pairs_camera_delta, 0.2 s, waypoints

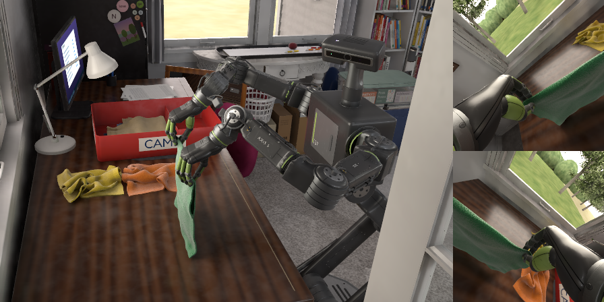R -155 -33 1552, -14 89 42, -95 0 -31, 1, tips 17 42 123, 22 59 126, 4 57 125, -12 52 122, -28 54 110. L -99 77 1342, -14 89 43, 97 4 24, 3, tips 16 -41 123, 21 -60 125, 4 -59 125, -12 -53 122, -28 -55 110. Base. Camera 956, 5 -89 -45

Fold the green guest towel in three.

R: position x=+22 y=+16 z=+15 rotation rx=+0.5 ry=+0.4 rz=-0.8 grip=-1 thumb thumb_x=+0 thumb_y=+10 thumb_z=-4 index index_x=-1 index_y=-9 index_z=-3 middle middle_x=+0 middle_y=-4 middle_z=-2 ring ring_x=+0 ring_y=+0 ring_z=+0 little little_x=+0 little_y=+0 little_z=+0 | L: position x=+22 y=+17 z=+15 rotation rx=+0.0 ry=+0.5 rz=-1.0 grip=-3 thumb thumb_x=+1 thumb_y=-9 thumb_z=-3 index index_x=-1 index_y=+9 index_z=-3 middle middle_x=+0 middle_y=+4 middle_z=-2 ring ring_x=+0 ring_y=+0 ring_z=+0 little little_x=+0 little_y=+0 little_z=+0 | base forward=+0 left=+0 turn_left=+0.0
